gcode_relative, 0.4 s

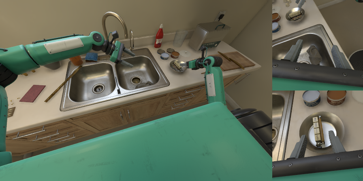R 577 -558 1015, 77 8 -64, 10 -99 -1, 52. L 573 -124 1146, -21 -81 -55, -87 41 -27, 70. Camera 123 -22 1505, 53 -15 -83, -28 -96 0

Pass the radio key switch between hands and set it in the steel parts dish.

T1 G91 G1 X-29.0 Y-4.0 Z47.4 A-0.2 B-0.5 C-0.1 S52.2
